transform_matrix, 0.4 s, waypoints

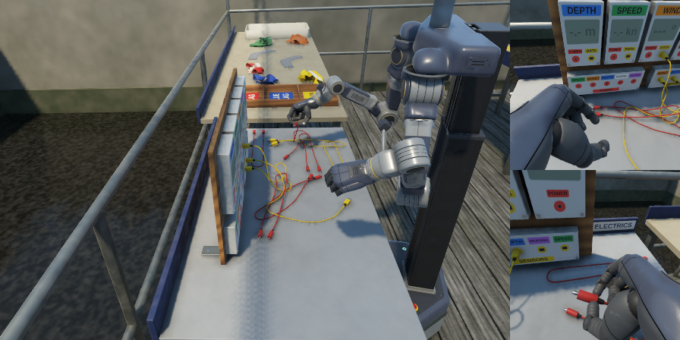R 497 -98 143, 18 51 -84, 96 -28 4, 2, tips 18 34 107, 18 56 108, 6 45 62, -10 43 56, -22 41 51. L 299 463 244, 23 -57 -79, -94 -34 -3, 15, tips 15 -26 124, 15 -68 126, 7 -43 74, -10 -40 66, -22 -39 59. Base. Camera 299 1327 809, 22 -82 -53, -97 -24 -3
right matrix: 0.217 0.959 0.183 0.497 0.811 -0.281 0.513 -0.098 0.543 0.037 -0.839 0.143; gripper: 0.002; thumb: 0.018 0.034 0.107; index: 0.018 0.056 0.108; middle: 0.006 0.045 0.062; ring: -0.010 0.043 0.056; little: -0.022 0.041 0.051
left matrix: 0.249 -0.940 0.233 0.299 -0.748 -0.340 -0.571 0.463 0.616 -0.032 -0.787 0.244; gripper: 0.015; thumb: 0.015 -0.026 0.124; index: 0.015 -0.068 0.126; middle: 0.007 -0.043 0.074; ring: -0.010 -0.040 0.066; little: -0.022 -0.039 0.059
base: 0.000 0.000 0.000

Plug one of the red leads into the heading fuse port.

right matrix: 0.217 0.959 0.183 0.497 0.810 -0.281 0.515 -0.100 0.545 0.036 -0.838 0.142; gripper: 0.000; thumb: 0.019 0.041 0.102; index: 0.020 0.048 0.104; middle: 0.006 0.045 0.063; ring: -0.011 0.043 0.056; little: -0.021 0.041 0.052
left matrix: 0.249 -0.940 0.234 0.299 -0.747 -0.340 -0.571 0.460 0.616 -0.032 -0.787 0.245; thumb: 0.015 -0.026 0.125; index: 0.015 -0.067 0.126; little: -0.021 -0.040 0.058
base: -0.006 0.026 -0.015
